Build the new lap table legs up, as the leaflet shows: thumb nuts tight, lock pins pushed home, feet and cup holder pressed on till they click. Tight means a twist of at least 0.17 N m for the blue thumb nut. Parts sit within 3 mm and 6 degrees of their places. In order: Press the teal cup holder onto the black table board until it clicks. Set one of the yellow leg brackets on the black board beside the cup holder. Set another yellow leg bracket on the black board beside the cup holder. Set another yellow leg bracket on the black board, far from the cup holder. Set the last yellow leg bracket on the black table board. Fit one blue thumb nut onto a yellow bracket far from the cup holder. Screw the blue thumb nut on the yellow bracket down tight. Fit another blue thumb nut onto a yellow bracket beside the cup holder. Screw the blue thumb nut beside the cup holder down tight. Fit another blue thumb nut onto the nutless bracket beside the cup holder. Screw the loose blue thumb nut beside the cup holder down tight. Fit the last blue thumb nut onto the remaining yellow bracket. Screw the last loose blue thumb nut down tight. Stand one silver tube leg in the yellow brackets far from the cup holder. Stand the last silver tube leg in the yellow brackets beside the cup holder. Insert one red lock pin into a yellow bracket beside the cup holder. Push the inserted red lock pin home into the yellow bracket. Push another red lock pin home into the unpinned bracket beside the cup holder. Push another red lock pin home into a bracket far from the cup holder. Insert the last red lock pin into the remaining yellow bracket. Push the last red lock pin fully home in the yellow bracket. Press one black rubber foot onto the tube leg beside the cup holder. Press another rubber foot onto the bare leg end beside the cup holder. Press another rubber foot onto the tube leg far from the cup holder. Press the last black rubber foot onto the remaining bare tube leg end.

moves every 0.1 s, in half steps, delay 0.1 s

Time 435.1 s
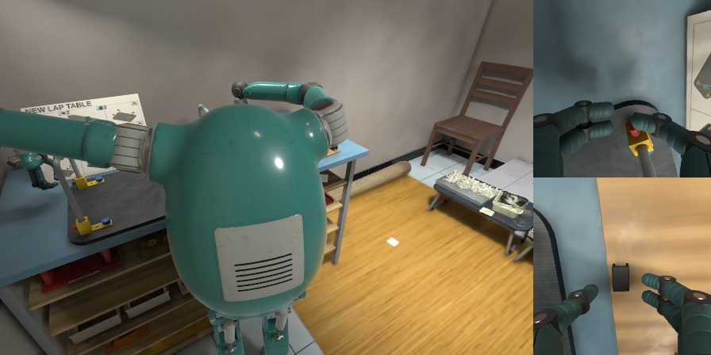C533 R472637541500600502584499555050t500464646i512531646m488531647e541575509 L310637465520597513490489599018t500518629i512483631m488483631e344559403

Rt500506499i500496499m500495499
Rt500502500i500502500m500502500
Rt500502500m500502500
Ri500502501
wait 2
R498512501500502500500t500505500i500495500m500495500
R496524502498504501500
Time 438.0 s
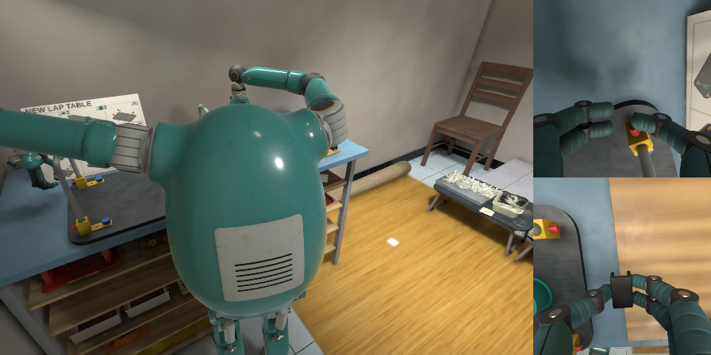C533 R470614535500600501585499552018t500482644i512517646m488517646e541562508 L310637465520597513490489599018t500518629i512483631m488483631e344559403

R496384464e493428490
R494386456e494418483
R491396437e496412478
R488412421498502501500e497422477
R485448402
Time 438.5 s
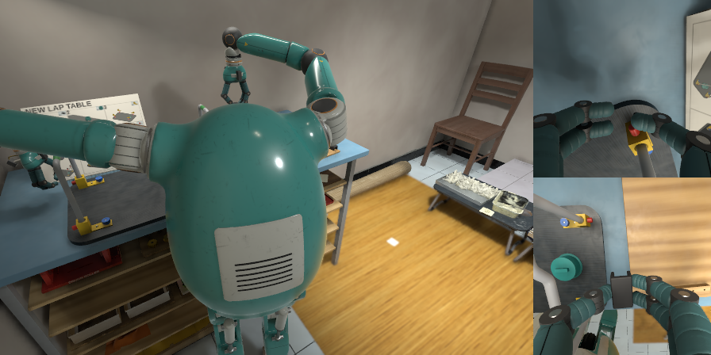C533 R469583521500600501586499552018t500482644i512517646m488517646e540541504 L310637465520597513490489599018t500518629i512483631m488483631e344559403

R482476388 L500498500
R482494382
R482500384
R486510409
R492518439
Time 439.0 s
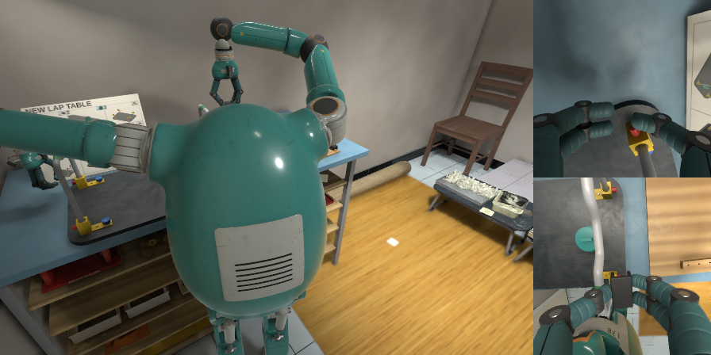C533 R464579491500600502586499551018t500482644i512517646m488517646e537535502 L310637465520597513490489599018t500518629i512483631m488483631e344559403

R497514470
hold
hold
hold
R488514499499502494500
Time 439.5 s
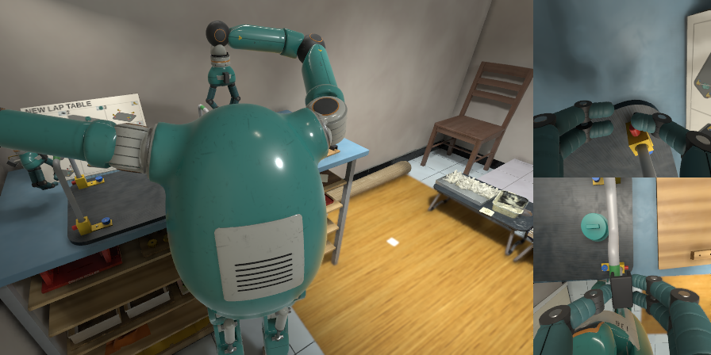C533 R463581486500600501586500551018t500482644i512517646m488517646e536536502 L310637465520597513490489599018t500518629i512483631m488483631e344559403

R479530499502502490500
R482532500
R491526500501500497500e489504501
R500524500
R502522499
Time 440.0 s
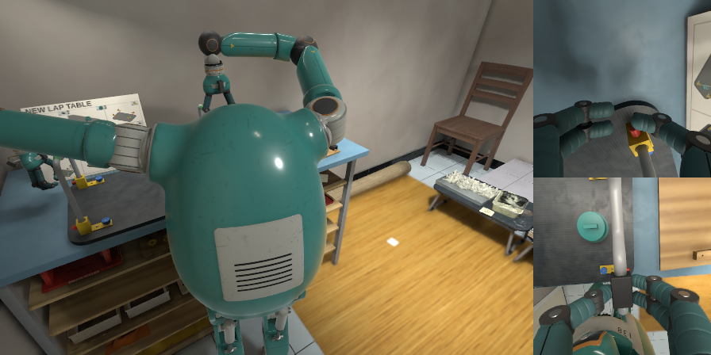C533 R460588486505600501586495550018t500482644i512517646m488517646e530537502 L310637465520597513490489599018t500518629i512483631m488483631e344559403

R500522500
R498524501
R501524502t500528486m500476489
Rt500529485i500475489m500477490
R501522502
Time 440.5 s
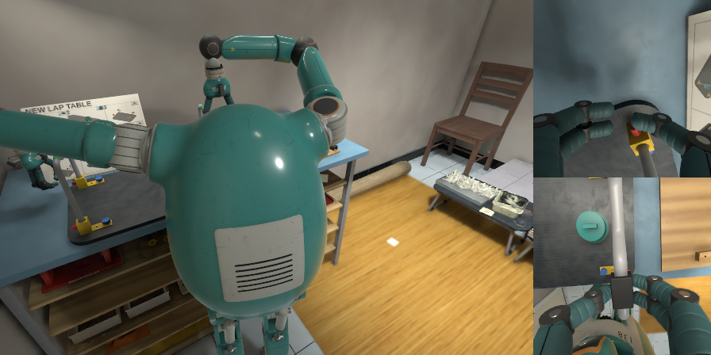C533 R460590485504600502586495550018t500482644i512517646m488517646e531538502 L310637465520597513490489599018t500518629i512483631m488483631e344559403

R501522502
R501520502
R501508502
R502496504
R501496502
hold
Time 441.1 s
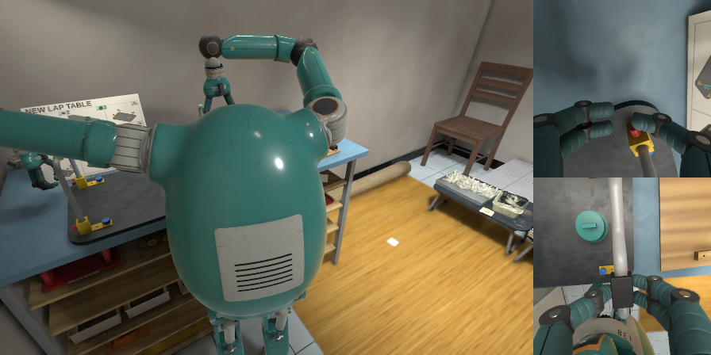C533 R460589486505600502586495550018t500482644i512517646m488518646e530538502 L310637465520597512490489599018t500518629i512483631m488483631e344559403

hold
hold
R500498500
hold
hold
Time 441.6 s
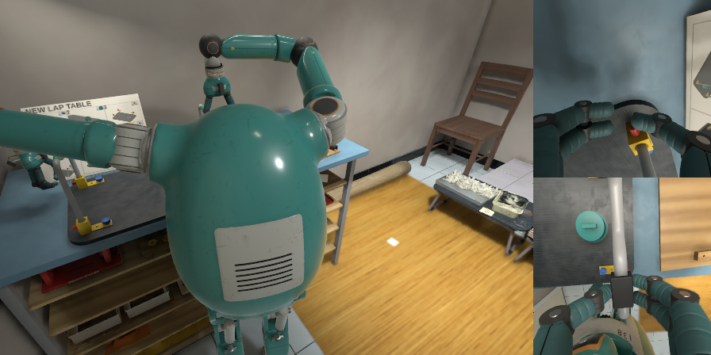C533 R460589486505600502586495550018t500482644i512517646m488518646e530538502 L310637465520597513490489599018t500518629i512483631m488483631e344559403

hold
R500508500
R500518500
R501524502
R501532502
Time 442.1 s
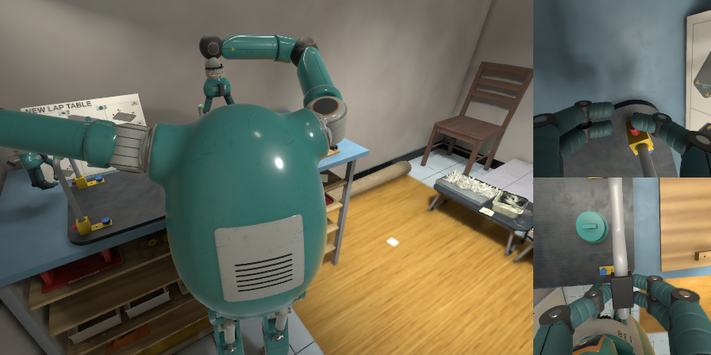C533 R460590486504600502586495550018t500482644i512517646m488518646e531538502 L310637465520597513490489599018t500518629i512483631m488483631e344559403

hold
hold
hold
hold
R502522504
R502512504
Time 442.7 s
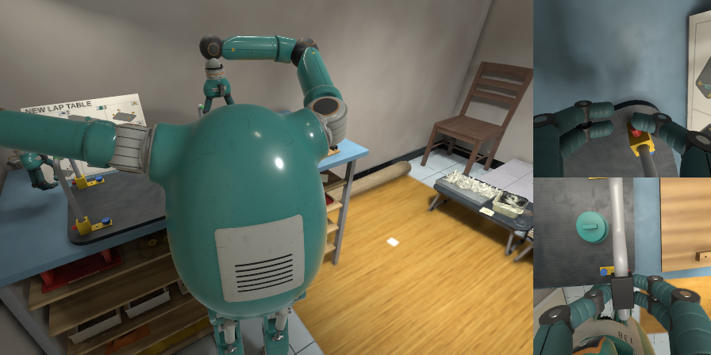C533 R460590486504600502586495550018t500483643i512517646m488518645e531539503 L310637465520597513490489599018t500518629i512483631m488483631e344559403

R501504502
R499498503
R499496503
hold
hold
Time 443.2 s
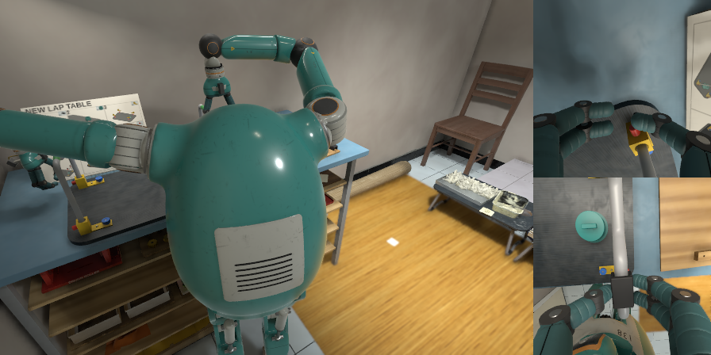C533 R460589486505600502586495550019t500482644i512518646m488518646e530538503 L310637465520597513490489599018t500518629i512483631m488483631e344559403

R500500500
hold
R500496500
R500494500
R500494500
hold
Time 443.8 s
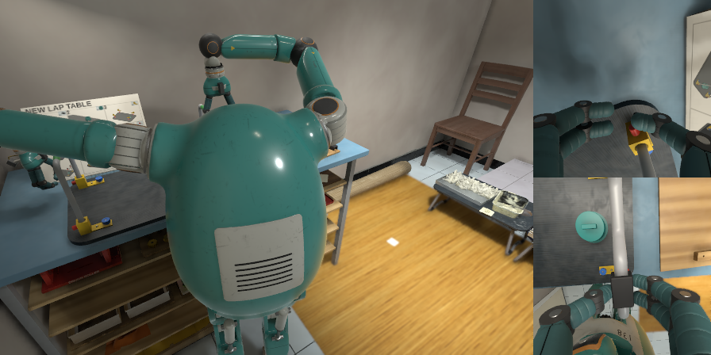C533 R460589486505600502586495550019t500482644i512518646m488518646e530538502 L310637465520597513490489599018t500518629i512483631m488483631e344559403

R500494500
hold
Rt500523490i500480492m500482493 L500498500
R500500500t500508497i500493498m500494498 L500474500499504503500
R500506500t500499500i500501500m500501500 L500444500497510504500
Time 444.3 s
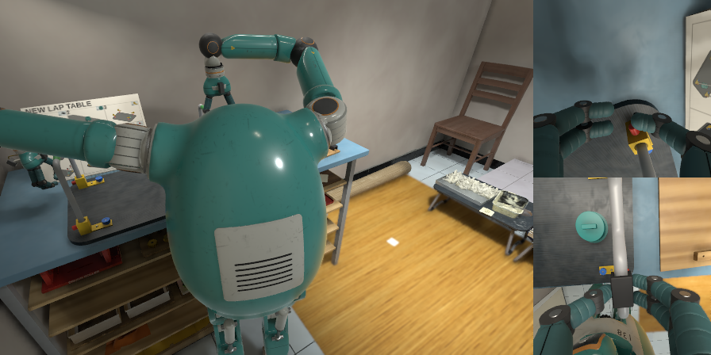C533 R460589486505600502586495550019t500482644i512518647m488518646e531538502 L310634465520597512492489599018t500518629i512483631m488483631e344558402

Rt500498500i500502500m500502500 L500412500496516504500
R500504500t500497500i500503500m500503500 L499392503496522506500
R498500501t500496500i500504500m500504500 L500384504496528509500
R500496500t500489501i500511500m500510500 L502382504494530510500
R500476500t500491501 L507380501494532510500
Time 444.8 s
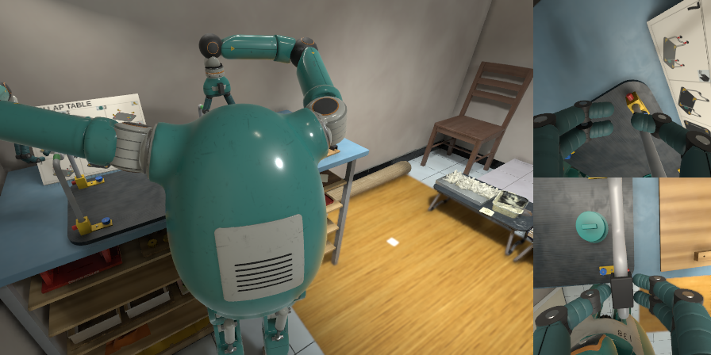C533 R460589486505600501586495550031t500476645i512523647m488523646e530538502 L310605465514599505514493599018t500518629i512483631m488483631e345551402

R506458504 L518384500496534511500
R531462518t500497500i500503500 L547400499497534513500
R562474534500498500500 L579422497497536513500
R586488547t500499500e590504502 L604452493497538513500
R599496556500498500500e603508496 L616480491497538513500
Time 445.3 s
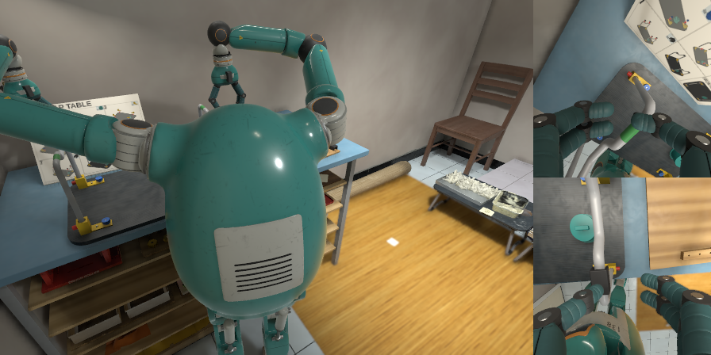C533 R472581493505600501586495551045t500469645i512530647m488530646e543536502 L325581464502600500547499588018t500518629i512483631m488483631e347545397

R604500560500496500500 L623496491499536512500
R604500560500496500500 L625500491503536510500
R603502558 L625502491503536510500
R604500560500496500500 L624500490503534510500
R604500560 L624502490504532507500
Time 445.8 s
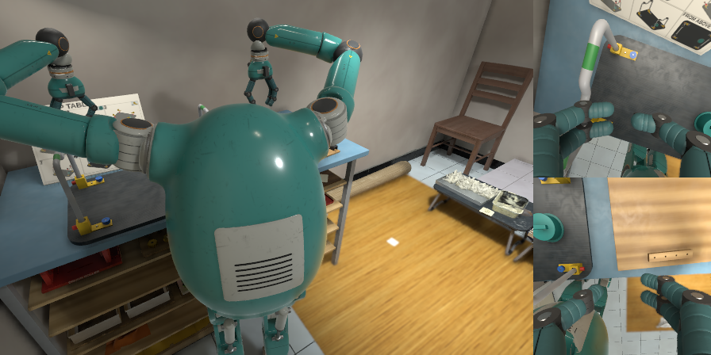C533 R500581509503600501584497554045t500469645i512530647m488530646e570541497 L358581460489599503573506568018t500518629i512483631m488483631e348543389

R604500560500496500500e575508463 L625506491504530507500
R601500559500496500500 L621514491503528505500
R601504559500496500500 L609526490504524503500e502490535
R601514559500496500500 L579540492503518501500
R600524558500496500500 L545544496500512500500
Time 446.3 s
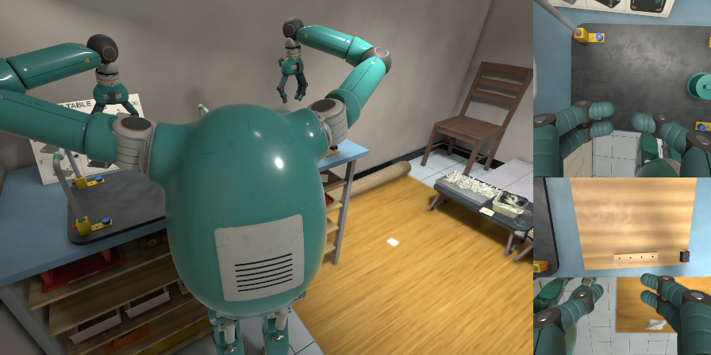C533 R529582525502600500582498557045t500469645i512530647m488530646e589545487 L387586458482598510587510549018t500518629i512483631m488483631e348541397

R596538555500496500500 L519532497499506498500
R591552553502496499500
R582566549502496499500
R575578543500496500500
R570588541500496500500
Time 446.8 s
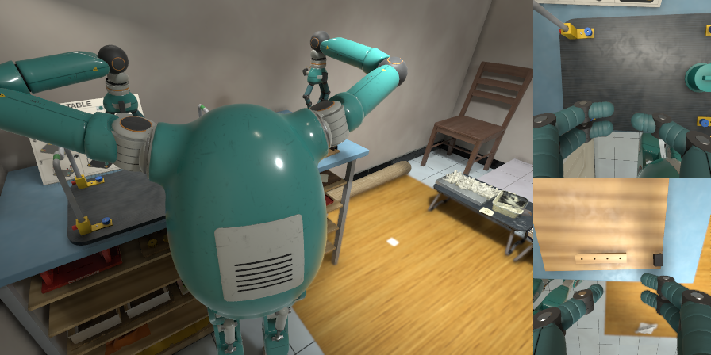C533 R553598539502600499580499560045t500469645i512530647m488530646e598551480 L389590457483598511588510546018t500518629i512483631m488483631e348542398

R563592538e513520491
R560596535502496499500
R557596534
R554598533500498500500
R552592532501498502500 L501500502
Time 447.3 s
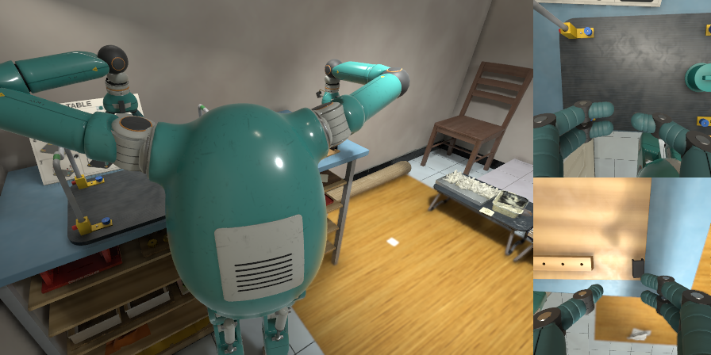C533 R570624548502600499578500562045t500469645i512530647m488530646e599559480 L389590457483598510588510546018t500518629i512483631m488483631e348541398

R538576523
R525554514
R512530505
hold
hold
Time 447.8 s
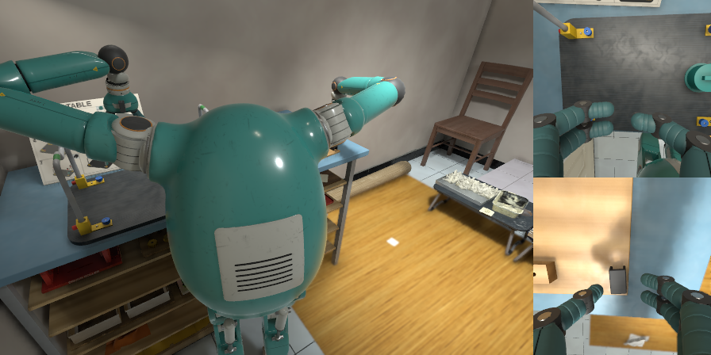C533 R576637552501600499578500563045t500469645i512530647m488530646e599565482 L389590458483598510588510546018t500518629i512483631m488483631e348541398

hold
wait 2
R498512496t500505500i500495500m500495500
R497524490
R497532490i500495500
R500532496503500501500t500505500i500495500m500495500
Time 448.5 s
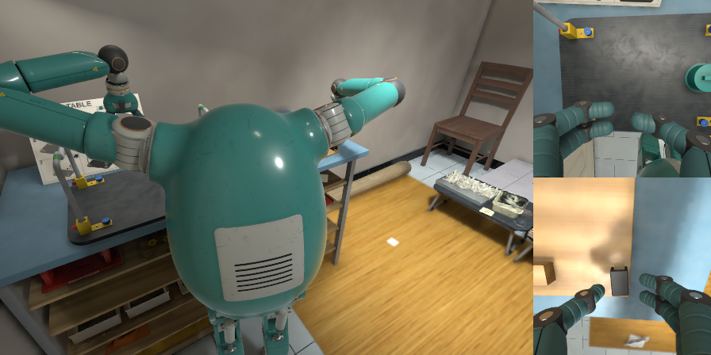C533 R575640550501600499578500563037t500472645i512527647m488527646e599566481 L389590458483598510588510546018t500518629i512483631m488483631e348541398

R499526498t500505500i500495500m500495500
R500518500i500495500
R498510501t500504500i500495500m500495500
Rt500504500i500495500m500495500
R500500500t500504500i500495500m500495500
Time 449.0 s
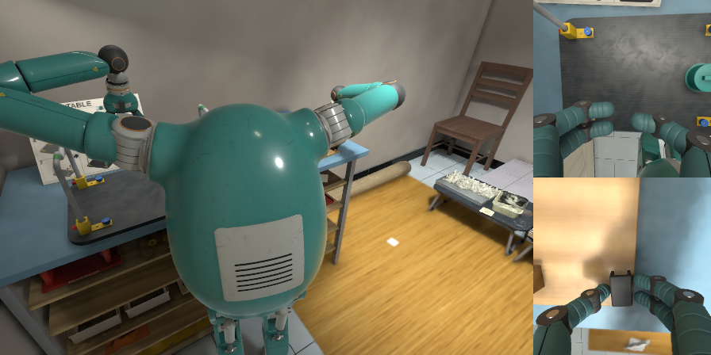C533 R575646550500600500578500563025t500478645i512520647m488520646e600567481 L389590458483598510588510546018t500518629i512483631m488483631e348541398

Rt500499500i500494500m500495500
Rt500506498i500495498m500496499
Rt500518492i500486494m500487495
R500498500t500530485i500479490m500480491
R497480499t500532483i500477489m500477489
R491456496500502500500i500477489
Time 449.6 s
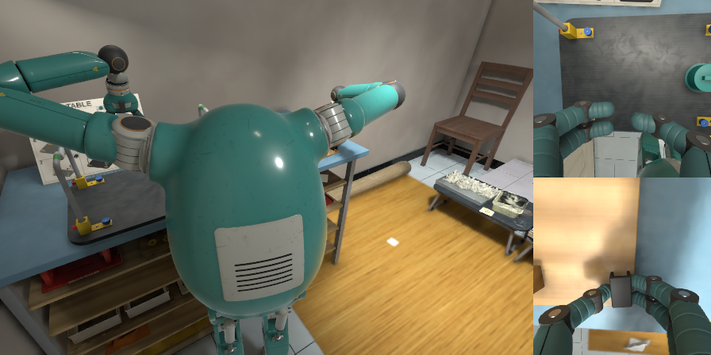C533 R575645550500600500578500563018t500481644i512517646m488517646e600567481 L389590458483598510588510546018t500518629i512483631m488483631e348542398

R475436486500512500500i500476489m500477489
R458426474498522501500t500529485
R443418466498534501500e504462489
R434414461500542500500e499460494
R431412460498546501500
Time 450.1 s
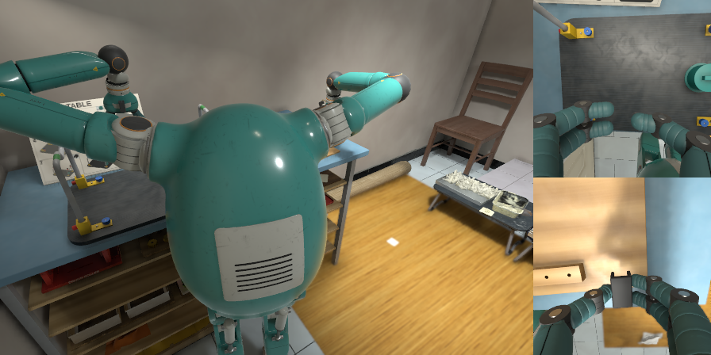C533 R565626544500600500589500546018t500482644i512517646m488517646e601557478 L389590458483598510588510546018t500518629i512483631m488483631e348542398

R431412460498550501500
R431412460498552501500
R430414459498552501500
R430414459498550501500
R431414460498548501500
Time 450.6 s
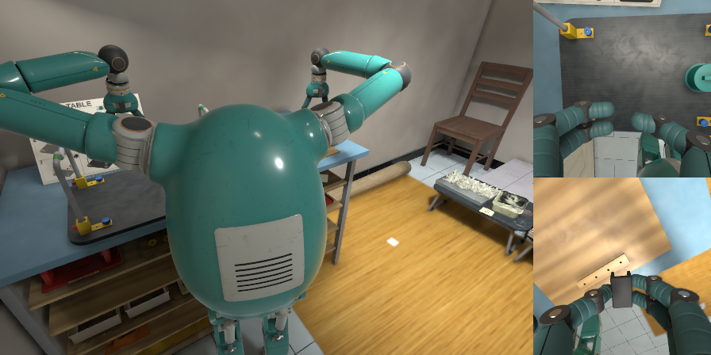C533 R546601533501600500600499501018t500482644i512517646m488517646e597551480 L389590458483598510588510546018t500518629i512483631m488483631e348542398

R432416462498544501500
R437420462498538501500e466468521
R449436469498528501500e471468514
R465456479498518501500e477478512
R482478491498510501500e485492510
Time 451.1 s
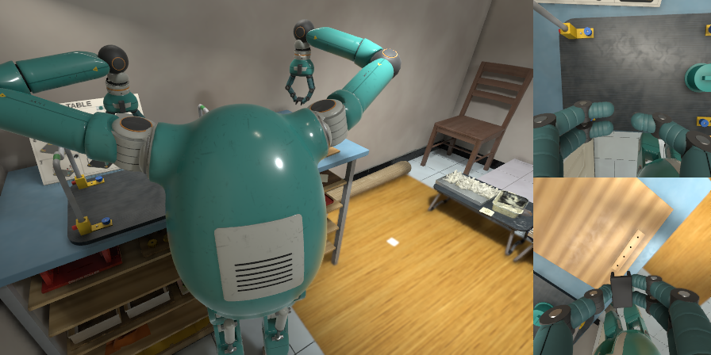C533 R529581524501600500594499467018t500482644i512517646m488517646e590543485 L389590458483598510588510546018t500518629i512483631m488483631e348542398

hold
R500502500
hold
hold
B500499505
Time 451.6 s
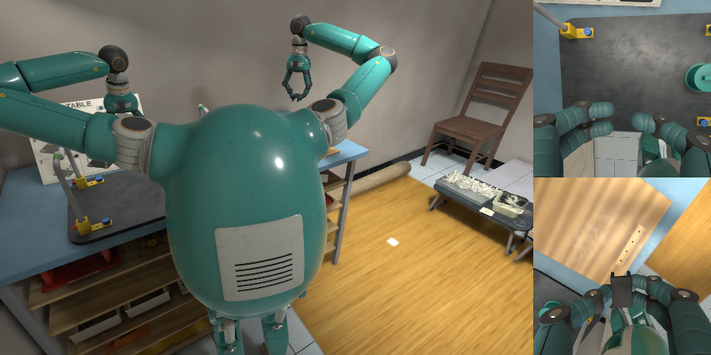C533 R528579523500600500593500464018t500482644i512517646m488517646e589543485 L389590458483598510588510546018t500518629i512483631m488483631e348542398

B500497514
B499494525
B499492535
B499491544
B499489552
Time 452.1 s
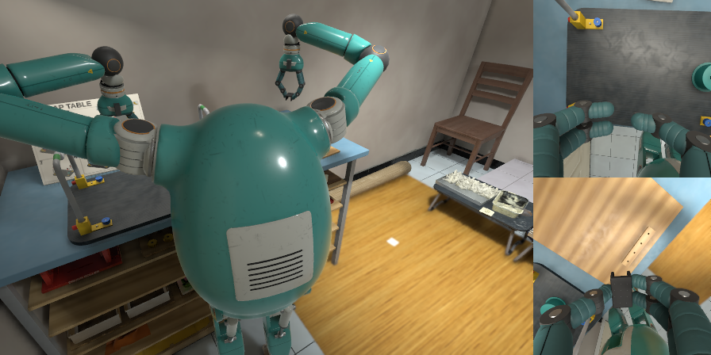C533 R518579527500600500597500474018t500482644i512517646m488517646e583543496 L387590448482598509583510555018t500518629i512483631m488483631e353542384

B499488560
B499486567
B499485571
B498484575
B498484578
